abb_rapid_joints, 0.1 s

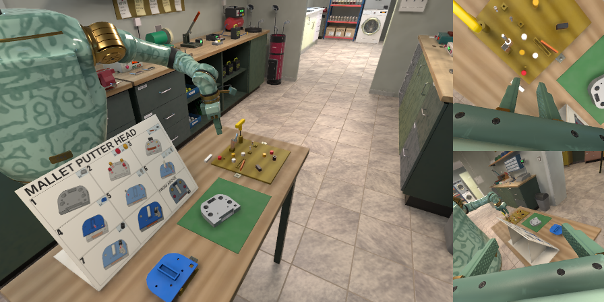R joints 3 59 27 120 -77 92 -64, 347 -283 432, 23 94 -26, 95 -28 -14, 110. L joints -46 61 41 124 -155 104 33, 262 516 153, 12 16 -98, 78 -62 -1, 30. Torso joints 447. Base. Camera 939 -11 622, -64 53 -56, 65 76 -1
T_ROB_R: MoveAbsJ [3.4,58.7,27.4,119.8,-76.8,92.3,-64.2], vmax, fine, tool0;
T_ROB_R: g_MoveTo 110.0;
T_ROB_L: MoveAbsJ [-46.4,60.9,40.6,124.4,-155.3,103.9,32.7], vmax, fine, tool0;
T_ROB_L: g_MoveTo 30.0;
Set_torso [447.4];
Set_base [0.0,0.0,0.0];

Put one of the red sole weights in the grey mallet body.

T_ROB_L: MoveAbsJ [-45.1,59.6,38.2,123.5,-156.6,102.7,32.2], vmax, fine, tool0;
